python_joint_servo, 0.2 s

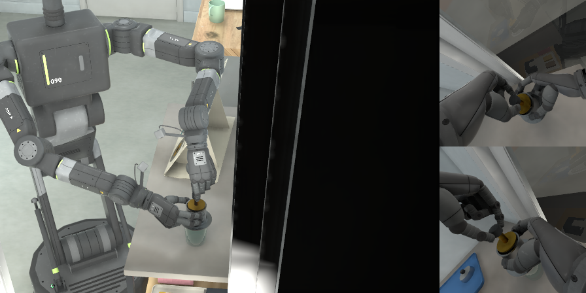R joints 53 -5 -62 45 64 -9 56, 620 203 131, 6 94 -34, 100 -7 0, 53, tips 15 13 124, 24 80 125, 6 81 125, -10 43 56, -22 42 51. L joints 90 39 -96 78 73 -53 32, 622 203 193, -2 1 -100, -97 24 2, 10, tips 15 -30 124, 15 -64 125, 7 -45 63, -10 -43 56, -22 -41 51. Torso joints 381. Base. Camera 1769 -350 1311, -70 38 -60, 46 89 3
right.servo_j([0.930, -0.089, -1.081, 0.791, 1.125, -0.165, 0.972])
right.gripper.move(0.053)
right.move_thumb(0.015, 0.013, 0.124)
right.move_index(0.024, 0.080, 0.125)
right.move_middle(0.006, 0.081, 0.125)
right.move_ring(-0.010, 0.043, 0.056)
right.move_little(-0.022, 0.042, 0.051)
left.servo_j([1.573, 0.678, -1.668, 1.361, 1.266, -0.923, 0.562])
left.gripper.move(0.010)
left.move_thumb(0.015, -0.030, 0.124)
left.move_index(0.015, -0.064, 0.125)
left.move_middle(0.007, -0.045, 0.063)
left.move_ring(-0.010, -0.043, 0.056)
left.move_little(-0.022, -0.041, 0.051)
torso.move(0.381)
base.move(0.000, 0.000, 0.000)

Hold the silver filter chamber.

right.gripper.move(0.038)
right.move_thumb(0.017, 0.045, 0.117)
right.move_index(0.023, 0.063, 0.122)
right.move_middle(0.006, 0.064, 0.121)
right.move_ring(-0.010, 0.042, 0.056)
right.move_little(-0.021, 0.042, 0.051)
left.servo_j([1.564, 0.679, -1.669, 1.363, 1.257, -0.915, 0.569])
left.gripper.move(0.000)
left.move_thumb(0.016, -0.043, 0.120)
left.move_index(0.018, -0.051, 0.121)
left.move_ring(-0.010, -0.043, 0.055)
left.move_little(-0.021, -0.041, 0.051)
